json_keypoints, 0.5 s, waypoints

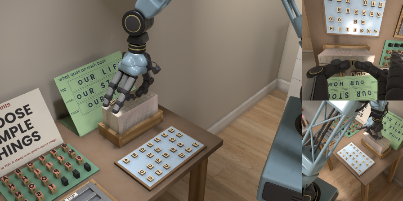R 670 -68 946, 3 12 -99, 28 95 12, 10, tips 0 -18 157, 30 114 166, 0 15 160, -30 105 171. Camera 131 787 1608, 40 -73 -56, -88 -47 -2
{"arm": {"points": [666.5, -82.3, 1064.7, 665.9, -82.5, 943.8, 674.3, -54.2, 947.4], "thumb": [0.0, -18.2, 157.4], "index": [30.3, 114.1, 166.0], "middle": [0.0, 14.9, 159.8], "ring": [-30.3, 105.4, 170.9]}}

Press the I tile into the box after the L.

{"arm": {"points": [713.8, -151.1, 1062.8, 715.3, -144.5, 942.6, 721.0, -125.5, 945.4], "thumb": [0.0, -16.7, 156.3], "index": [30.3, 114.4, 165.7], "middle": [0.0, 11.5, 158.2], "ring": [-30.3, 105.6, 170.6]}}
